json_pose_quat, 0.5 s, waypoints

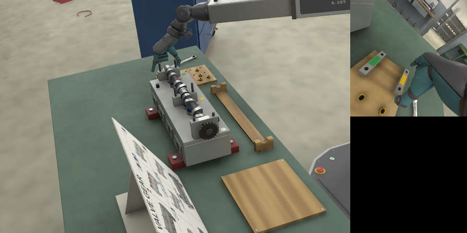R 803 -401 29, 0 0 -100, 100 -5 0, 61, tips 15 -7 122, 15 101 119, 7 36 86, -8 31 79, -18 32 70. Base. Camera 1156 1193 850, -19 -82 -55, -95 29 -12
{"arm": {"position": [0.803, -0.401, 0.029], "rotation": [0.000, 0.724, 0.690, -0.002], "gripper": 0.061, "thumb": [0.015, -0.007, 0.122], "index": [0.015, 0.101, 0.119], "middle": [0.007, 0.036, 0.086], "ring": [-0.008, 0.031, 0.079], "little": [-0.018, 0.032, 0.070]}, "base": [0.000, 0.000, 0.000]}

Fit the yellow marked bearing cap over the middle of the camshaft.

{"arm": {"position": [0.803, -0.401, 0.009], "gripper": 0.060, "index": [0.016, 0.101, 0.119], "middle": [0.007, 0.036, 0.087], "ring": [-0.008, 0.031, 0.078]}}
